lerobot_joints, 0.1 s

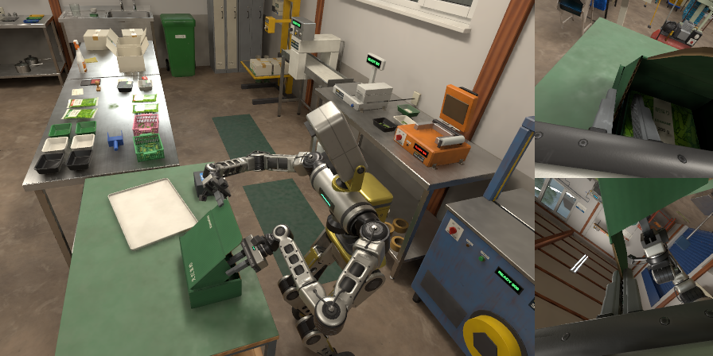R joints 59 51 -50 92 -29 59 57, 479 -104 1089, 1 100 0, -63 0 -78, 2. L joints 73 37 -78 127 -164 94 87, 508 111 996, 90 3 -44, 8 -99 9, 22. Torso joints 360. Base. Camera 664 817 1880, -29 -76 -58, -94 33 5
{"right_j1.pos": 59.1, "right_j2.pos": 50.5, "right_j3.pos": -49.6, "right_j4.pos": 91.6, "right_j5.pos": -28.9, "right_j6.pos": 59.1, "right_j7.pos": 56.8, "right_grip.pos": 2, "left_j1.pos": 72.8, "left_j2.pos": 37.5, "left_j3.pos": -77.5, "left_j4.pos": 127.0, "left_j5.pos": -163.7, "left_j6.pos": 93.5, "left_j7.pos": 87.0, "left_grip.pos": 20, "t1.pos": 359.7, "forward.pos": 0.0, "left.pos": 0.0, "turn_left.pos": 0.0}

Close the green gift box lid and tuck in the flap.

{"right_j1.pos": 58.5, "right_j2.pos": 50.5, "right_j3.pos": -49.4, "right_j4.pos": 91.8, "right_j5.pos": -28.6, "right_j6.pos": 58.9, "right_j7.pos": 56.2, "right_grip.pos": 0, "left_j1.pos": 72.8, "left_j2.pos": 37.5, "left_j3.pos": -77.5, "left_j4.pos": 127.0, "left_j5.pos": -163.7, "left_j6.pos": 93.4, "left_j7.pos": 86.8, "left_grip.pos": 20, "t1.pos": 359.7, "forward.pos": 0.0, "left.pos": 0.0, "turn_left.pos": 0.0}
